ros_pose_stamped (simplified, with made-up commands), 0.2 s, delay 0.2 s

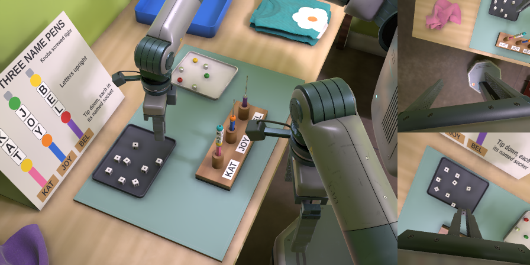R 639 -61 92, 1 0 -100, -5 -100 0, 14. L 364 300 332, 0 0 -100, 0 -100 0, 128. Base. Camera 513 771 1098, 2 -64 -77, -100 -3 0
right_pose: {position: {x: 0.6394, y: -0.0608, z: 0.0917}, orientation: {x: 1.000, y: -0.024, z: 0.005, w: 0.001}}
right_gripper: {position: 0.0137}
left_pose: {position: {x: 0.3637, y: 0.3000, z: 0.3317}, orientation: {x: 1.000, y: 0.001, z: -0.002, w: 0.001}}
left_gripper: {position: 0.1280}
base: {forward: 0.0000, left: 0.0000, turn_left: 0.000}

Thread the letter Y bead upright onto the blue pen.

right_pose: {position: {x: 0.5330, y: -0.0816, z: 0.1946}, orientation: {x: 0.992, y: -0.130, z: 0.001, w: 0.001}}
right_gripper: {position: 0.0100}
left_pose: {position: {x: 0.3633, y: 0.2998, z: 0.3319}, orientation: {x: 1.000, y: 0.001, z: -0.001, w: 0.001}}
base: {forward: 0.0000, left: 0.0001, turn_left: 0.000}
